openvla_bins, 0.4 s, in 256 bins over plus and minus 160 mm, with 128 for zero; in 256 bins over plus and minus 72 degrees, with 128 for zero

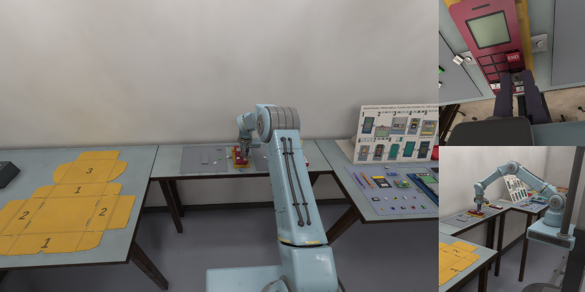R 124 39 961, 0 73 68, 100 -3 3, 13. Camera 1535, 0 -73 -68

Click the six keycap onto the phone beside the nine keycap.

128 137 137 128 128 128 24
